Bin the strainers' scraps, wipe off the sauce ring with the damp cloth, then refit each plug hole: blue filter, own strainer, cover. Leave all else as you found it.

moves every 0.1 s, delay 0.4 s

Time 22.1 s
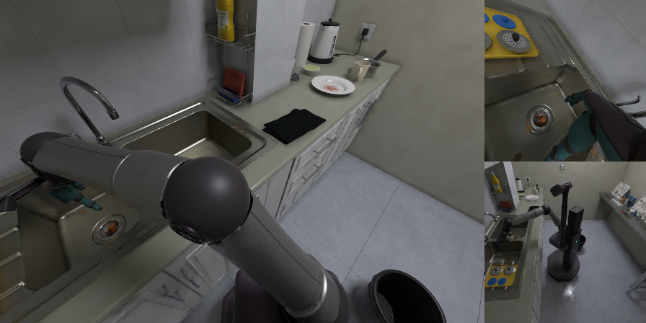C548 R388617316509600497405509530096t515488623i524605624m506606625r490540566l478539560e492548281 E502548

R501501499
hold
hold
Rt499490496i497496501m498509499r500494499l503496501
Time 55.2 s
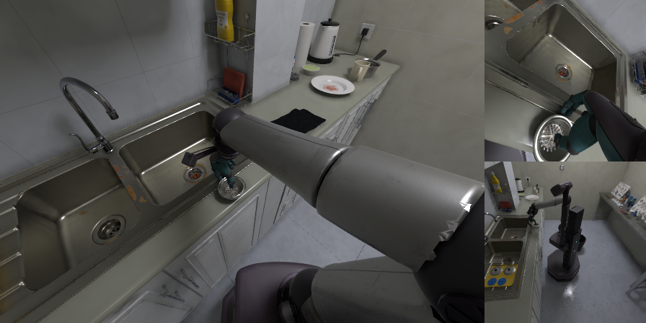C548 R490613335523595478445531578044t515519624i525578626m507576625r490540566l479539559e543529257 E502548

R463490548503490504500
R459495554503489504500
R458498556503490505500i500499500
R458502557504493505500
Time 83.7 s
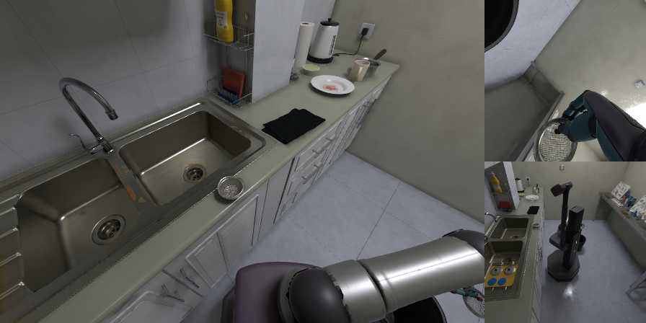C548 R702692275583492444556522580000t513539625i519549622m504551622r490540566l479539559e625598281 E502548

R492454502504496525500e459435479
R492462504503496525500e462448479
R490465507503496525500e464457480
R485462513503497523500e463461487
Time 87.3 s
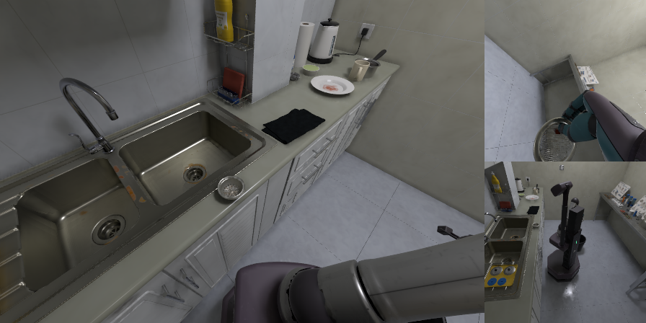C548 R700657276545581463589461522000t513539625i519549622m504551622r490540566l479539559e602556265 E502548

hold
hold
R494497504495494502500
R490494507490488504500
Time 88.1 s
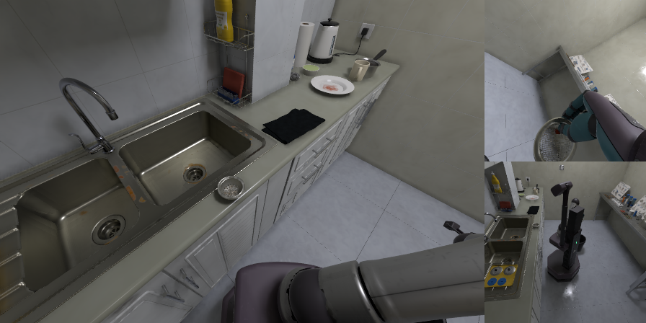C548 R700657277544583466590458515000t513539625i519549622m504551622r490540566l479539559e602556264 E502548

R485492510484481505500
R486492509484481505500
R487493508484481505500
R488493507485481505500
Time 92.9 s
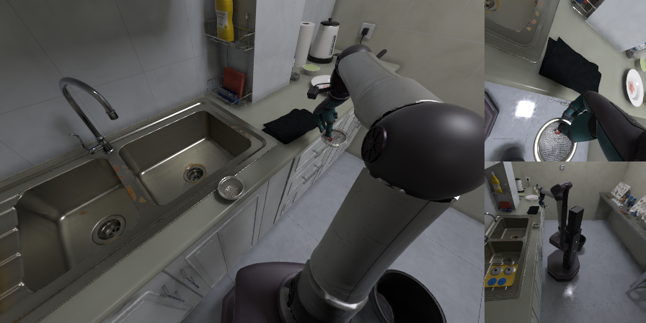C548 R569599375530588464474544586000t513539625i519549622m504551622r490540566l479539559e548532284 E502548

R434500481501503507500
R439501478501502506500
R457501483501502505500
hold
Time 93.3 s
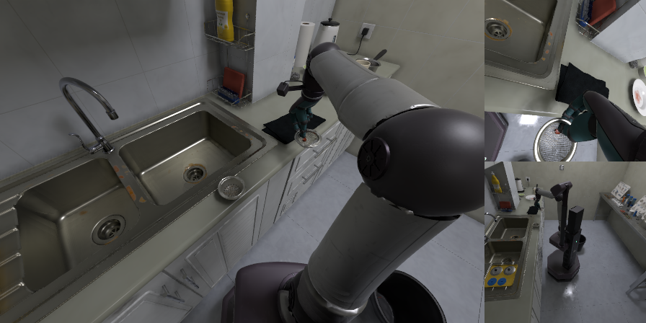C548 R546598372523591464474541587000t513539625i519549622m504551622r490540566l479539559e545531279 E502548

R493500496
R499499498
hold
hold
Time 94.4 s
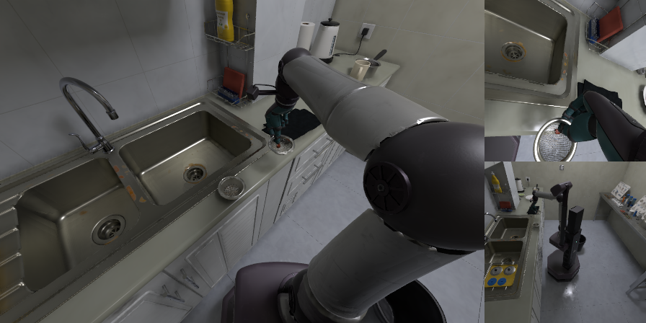C548 R530598366516592465474538589000t513539625i519549622m504551622r490540566l479539559e543530274 E502548

R481502491500500501500
R462506482501501503500
R452513478501501504500
R456521479501502504500
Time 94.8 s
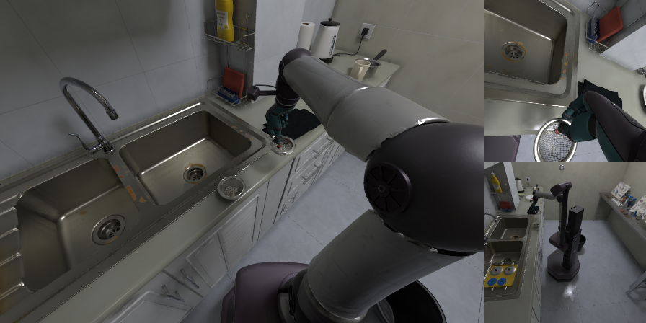C548 R530599366516592465474538589000t513539625i519549622m504551622r490540566l479539559e543530273 E502548

R471529486
R485534492
R495531496
R499524498
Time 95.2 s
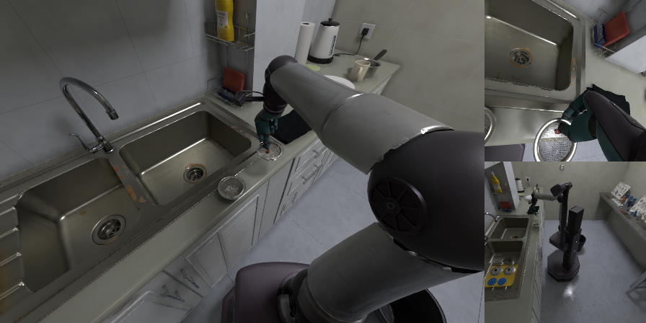C548 R517602360513593465474537589000t513539625i519549622m504551622r490540566l479539559e542529270 E502548

R500514499
hold
hold
R501500499
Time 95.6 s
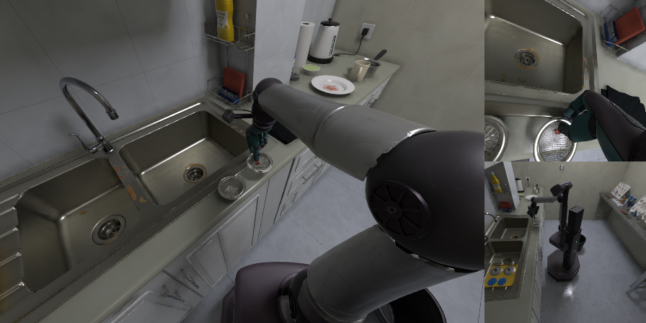C548 R513612358511593465474536589000t513539625i519549622m504551622r490540566l479539559e542529271 E502548

hold
hold
Rt501501500i500495498m500499500
Rt501500500i500499500m500499500
Rt500498500i500502500m500502500
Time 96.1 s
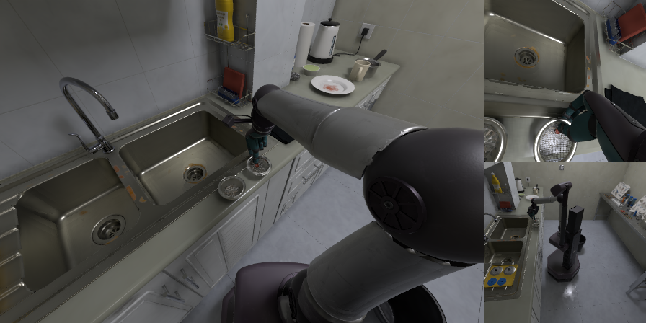C548 R513615358511593465474536589000t513539625i519549622m504551622r490540566l479539559e542530272 E502548

Rt501498499i500505500m500505500
Rt501489499i500514502m500513501
Rt502480498i501527503m500521502
Rt501484499i503523503m501518502
Rt501491500i503512502m502512502
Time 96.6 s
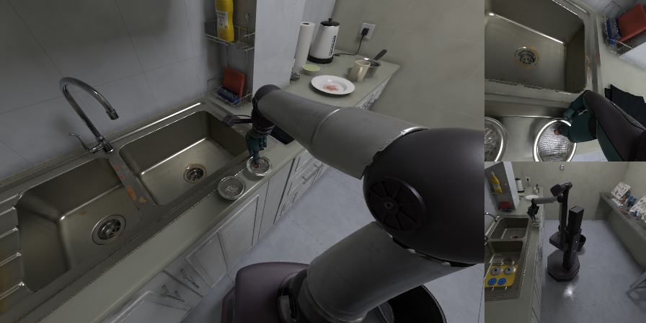C548 R513615358511593465474536589000t513536625i518550622m504551623r490540566l479539559e542530272 E502548

hold
Ri504505501
Rt500501500i504506501
Ri504507501m501502500
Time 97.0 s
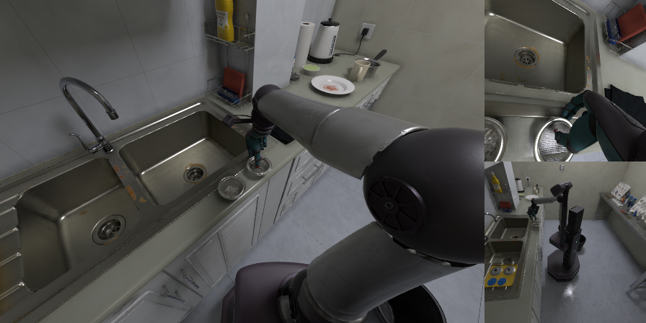C548 R513614358511593466474536589035t515520624i519570624m504570624r490540566l479539559e542530271 E502548

Ri503507501
hold
R500499499i502508501
R500493499
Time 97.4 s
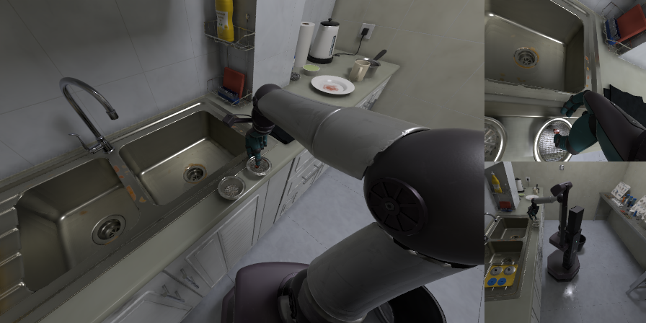C548 R513614359511593466474536590041t515518624i524573625m507575625r490540566l479539559e542530271 E502548

R500485499i502508500
R501476499i501505500
R501475499i498497500m500499500
R501482499i498495500
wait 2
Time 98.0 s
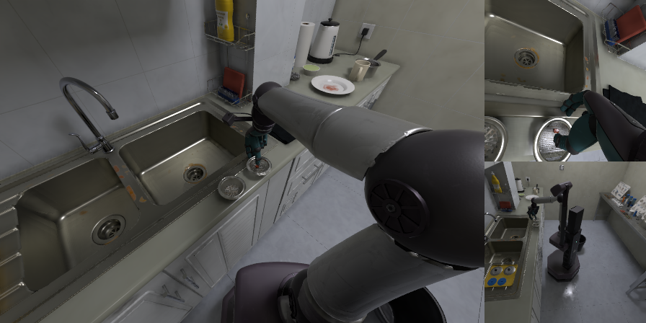C548 R513611358511593466474536590045t515518624i526580626m507576625r490540566l479539559e542529270 E502548

hold
hold
R504500500503508500500t500504500i500494500m500495500
R507500500505515500500
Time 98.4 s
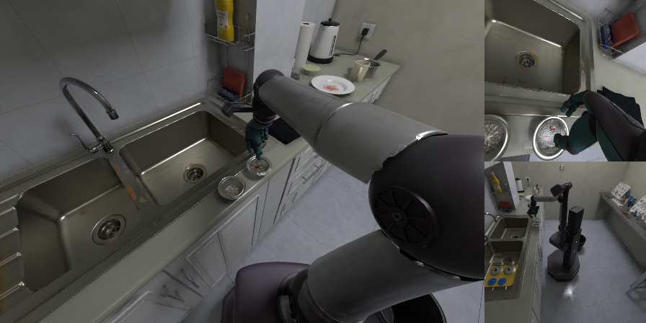C548 R513606358511593465474536589042t515518624i524576626m507575625r490540566l479539559e542529269 E502548

R509500500507521500500t500504500
R509500500508523500500t500503500
R509500501508524500500t501510498i499495499m499495499r500500498l500500498
R509501501508524500500t500502500i499498500m500498500r499500500l501500500
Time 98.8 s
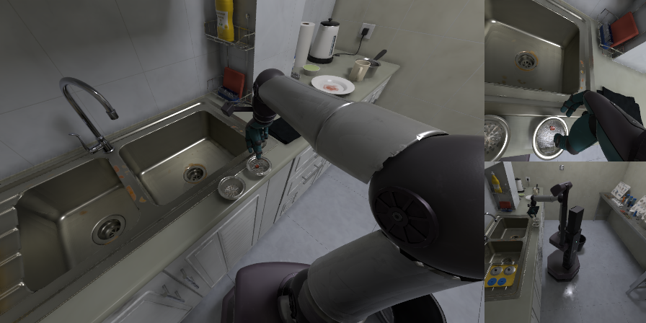C548 R513606359510594466478535591038t515520624i524573626m507572625r490540566l479539559e542529268 E502548

R508501501508524500500t500499500i500501500m500501500r500500501l500500501
R508503500508523500500
R507508500507519500500
R507515500505514500500
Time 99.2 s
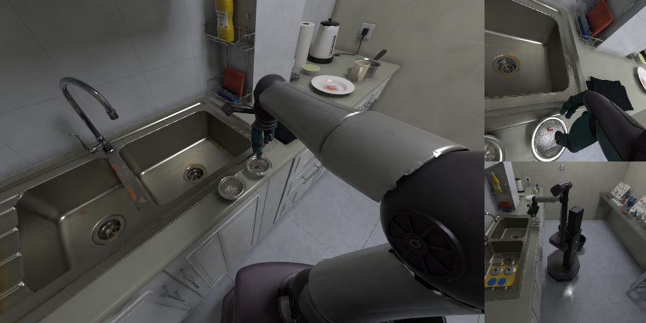C548 R516606359503596472499528596029t515525624i524569625m506569625r490540565l479539559e542529264 E502548

R505520500
R503521499501504500500
R501515499
hold
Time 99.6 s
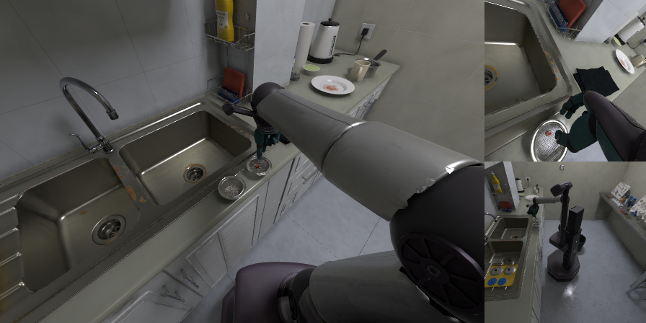C548 R518607360496598481525520595031t515524624i524570625m506570625r490540566l478539560e542529261 E502548

hold
hold
hold
Rt500509501i498496500m497495501
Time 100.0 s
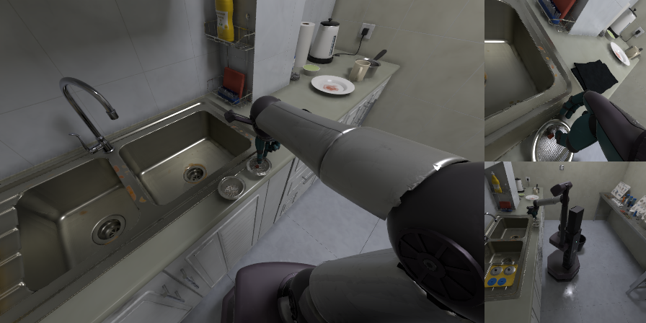C548 R519614360495598483531518593031t515524624i524570625m507570625r490540566l478539560e542529262 E502548

Ri498493499
Rt500510500i498492499m498494500
Rt502511499i499492499m500493499
Ri499493498m500493498
Ri499492498m500493498
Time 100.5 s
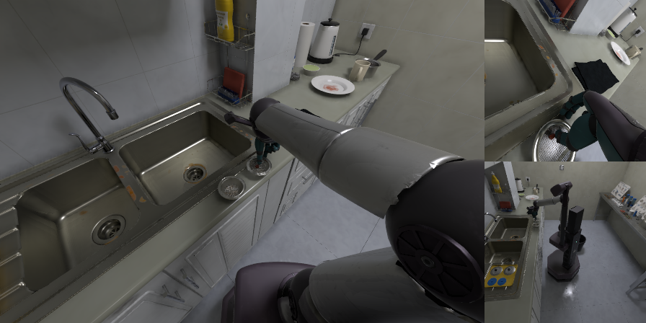C548 R519614360495598483531517593026t515527625i523568625m505568626r490540566l478539560e542529263 E502548

Ri500492498m500493498
Rt500502499i500493498m500493498
Rt499504499i500493498m501494498
Rt499506499i499492497
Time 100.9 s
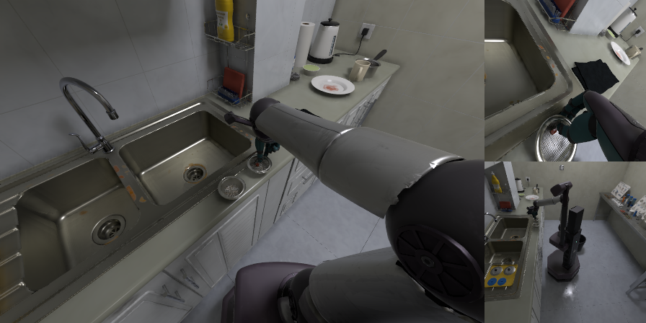C548 R519614360495598483531518593005t517539624i521558624m504559625r490540566l478539560e542529263 E502548

Rt499508498i499492496m501496498
Rt499510497i499491495m500494498
Rt500512496i499491495m500494498
Rt500514495m500494498
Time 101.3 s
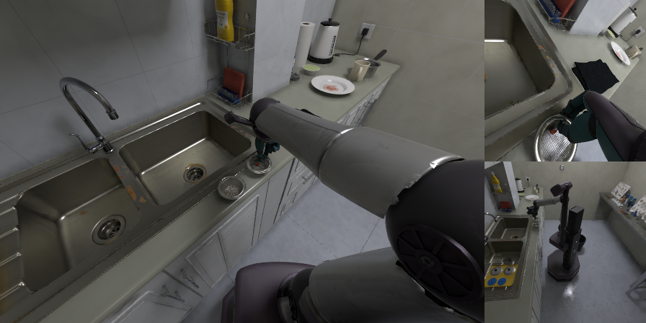C548 R519614360495598483531518593000t516539624i521552622m504552622r490540566l478539560e542529263 E502548

R501496499
R501490499500499500500
R502481500498497501500
R503472501495494502500
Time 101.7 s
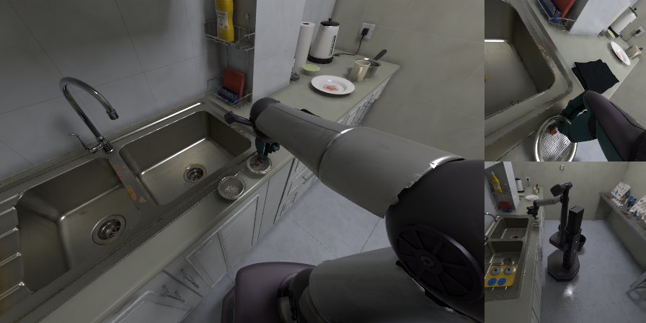C548 R519614360495598483531518593000t515539625i521551621m505550622r490540566l478539560e542529263 E502548

R510464501492492502500
R521459501489490503500
R524463501490490503500
R518476500
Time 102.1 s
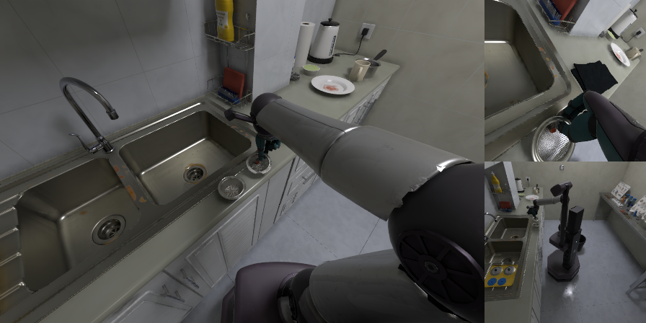C548 R519611360495598482530519594000t515539625i521550621m505550622r490540566l478539560e542529262 E502548

hold
hold
hold
hold
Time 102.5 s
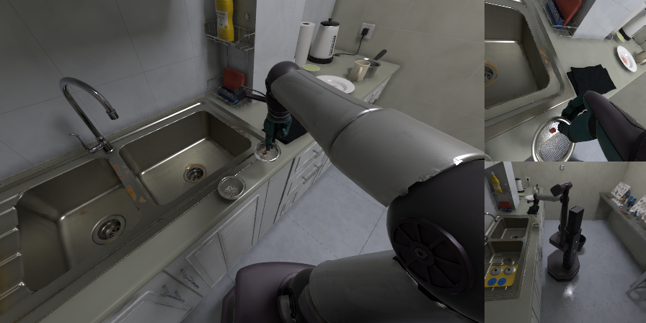C548 R525598360495595470518530594000t515539625i521550621m505550622r490540566l478539560e542529263 E502548

R523500506499497498500
R546500513498493496500
R564501518497491495500
R569501519497490495500
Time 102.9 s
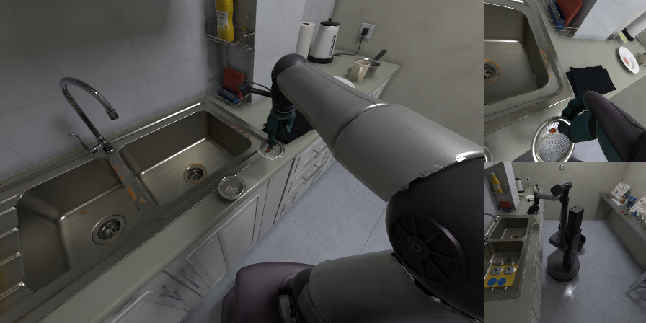C548 R526597360495595469517531593000t515539625i521550621m505550622r490540566l478539560e542529263 E502548

R571502519497490494500
R571501519497490494500
R571501519497490494500
R571501519497489494500
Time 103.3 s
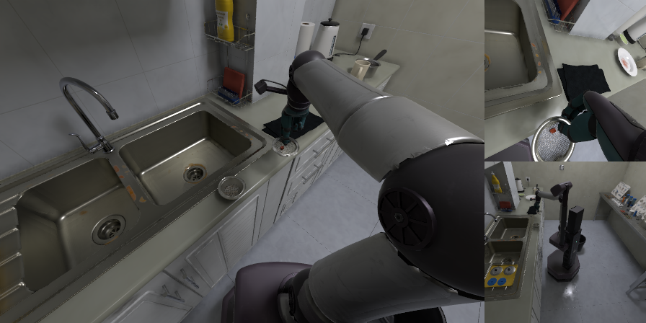C548 R543597365502594466511533594000t515539625i521550621m505550622r490540566l478539560e543529269 E502548

R571502519497489494500
R571502518497489494500
R571504514497490494500
R571506508497490494500
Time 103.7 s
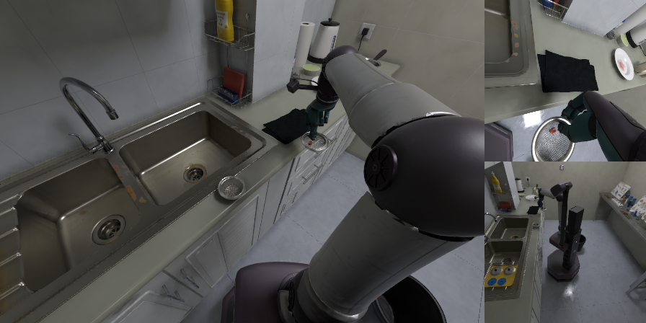C548 R567598372512592464502536593000t515539625i521550621m505550622r490540566l478539560e546531279 E502548

R570510496497492493500
R568514485498494491500
R562519472499497490500
R556523462500499490500
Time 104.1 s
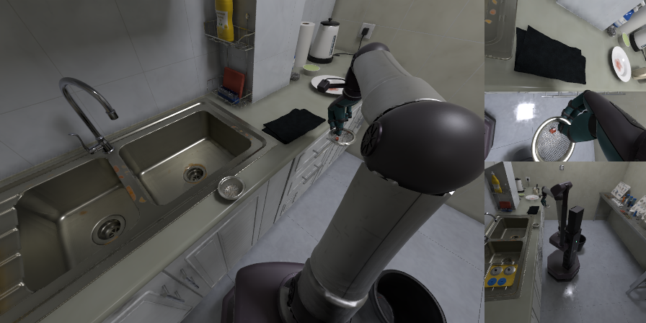C548 R590599378523590462493540591000t515539625i521550621m505550622r490540566l478539560e552535290 E502548

R550525454501501490500
R547526449501501490500
R545526448501501490500
R545527447500501490500
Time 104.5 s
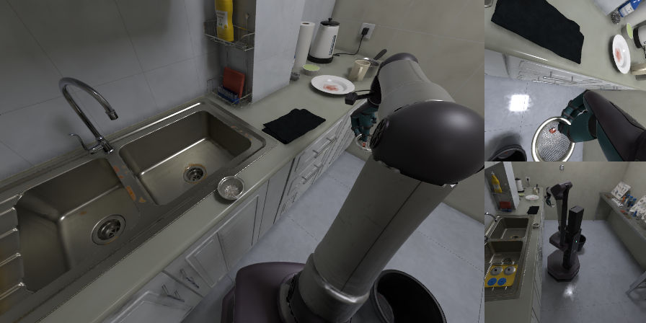C548 R610604372532587462492543590000t515539625i521550621m505550622r490540566l478539560e556536292 E502548

R545527448500501490500
R544527448500502490500
R544527447500502490500
R544527447500501490500
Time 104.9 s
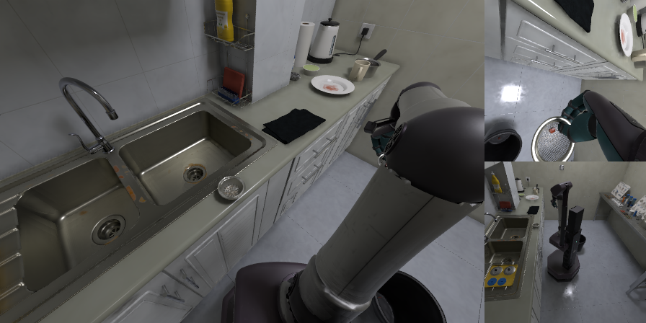C548 R628613354542582462499542591000t515539625i521550621m505550622r490540566l478539560e556533284 E502548

R545527447501501490500
R545527448501501490500
R544527448501502490500
R544527447500501490500
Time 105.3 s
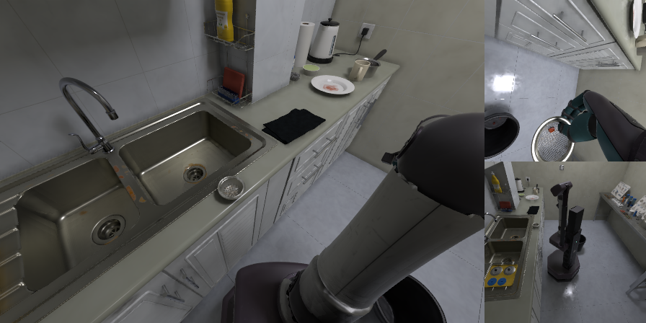C548 R642621340550578461505542591000t515539625i521550621m505550622r490540566l478539560e557533282 E502548

R544527447500501490500
R544528447500501490500
R545528448500501491500
R544530448500501492500
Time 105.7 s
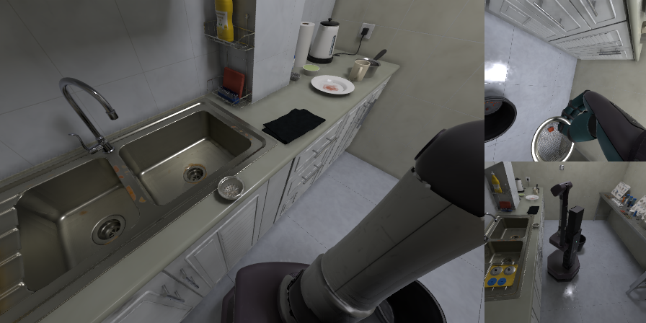C548 R659631321558571461511540591000t515539625i521550621m505550622r490540566l478539560e564534280 E502548

R544532449500501492500
R543534450501501491500
R541537452501501491500
R540539454501502490500
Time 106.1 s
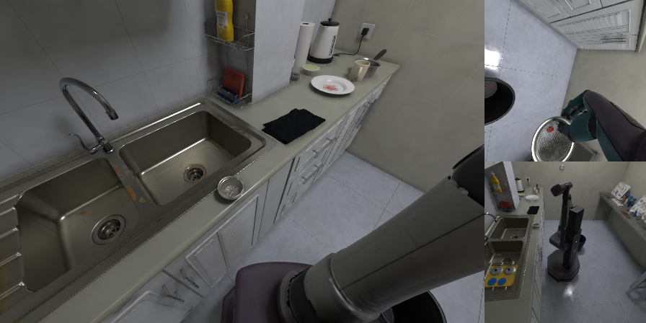C548 R674641304565565461516539591000t515539625i521550621m505550622r490540566l478539560e576537275 E502548

R536543458500502488500
R532546463500502486500
R523543473499503482500
R515538482499503479500
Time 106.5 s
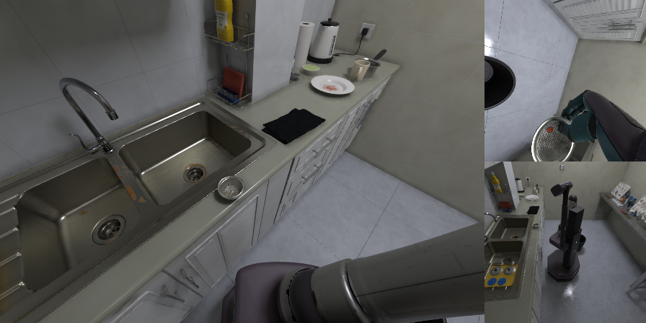C548 R689653288570559460521536591000t515539625i521550621m505550622r490540566l478539560e592545264 E502548

R509533491498504476500
R505532494498505475500
R503536497497505475500
R502542498497505474500
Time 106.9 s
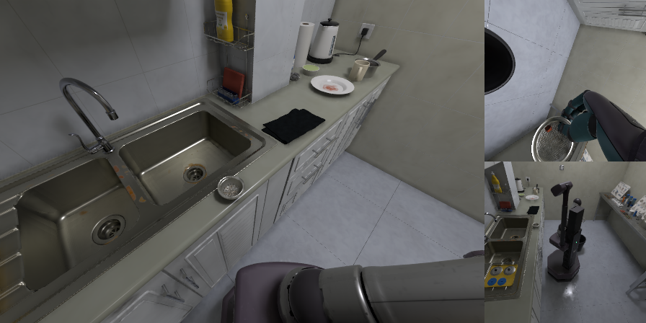C548 R699667278578545457531532590000t515539625i521550621m505550622r490540566l478539560e606558260 E502548

R501549500497505474500
R501552500497505474500e533589517
R501547500497505475500
R501538500496506475500
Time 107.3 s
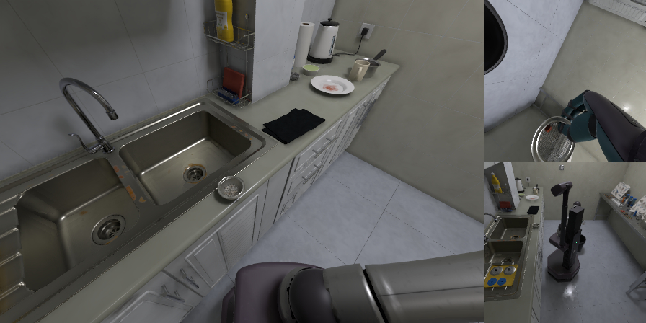C548 R701676276585524453542524587000t515539625i521550621m505550622r490540566l478539560e615569265 E502548

R501527500495506475500
R501518500495506475500
R501513500495507476500
R501510500495506476500
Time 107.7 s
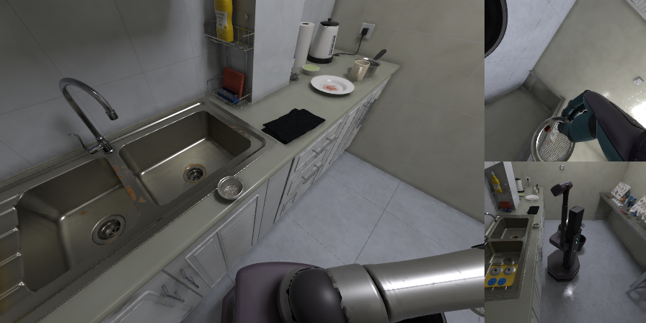C548 R699690272585499447552513584000t515539625i521550621m505550622r490540566l479539560e623595267 E502548

R501507500494505476500e492558506
R501505499494502475500e489557502
R500502499494501475500e487558500
R500502500494500477500
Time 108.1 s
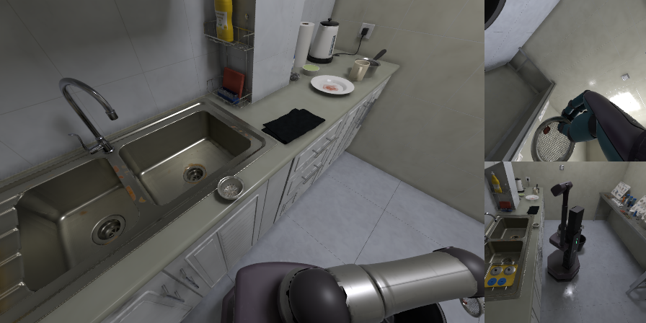C548 R699696272575470441561500579000t515539625i521550621m505550622r490540566l479539560e624623273 E502548

R499500501495500483500
hold
R499499500
hold
